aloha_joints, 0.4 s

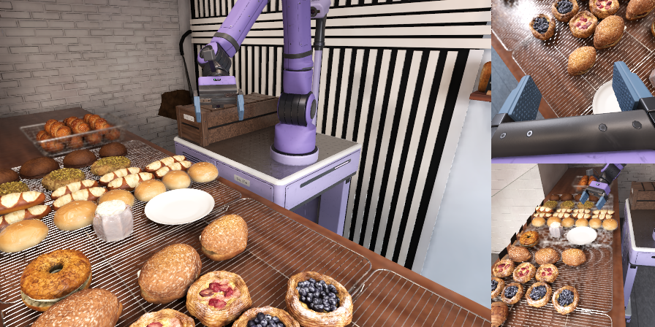R joints 70 2 -22 136 84 44 55, 343 -525 1225, 67 -46 -59, -57 -82 0, 94. Camera 922 -978 1400, -67 63 -39, 68 73 -1
[1.226, 0.039, -0.389, 2.369, 1.474, 0.774, 0.967, 1.00]

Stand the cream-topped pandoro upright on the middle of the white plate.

[1.288, 0.194, -0.459, 2.295, 1.585, 0.728, 0.942, 1.00]
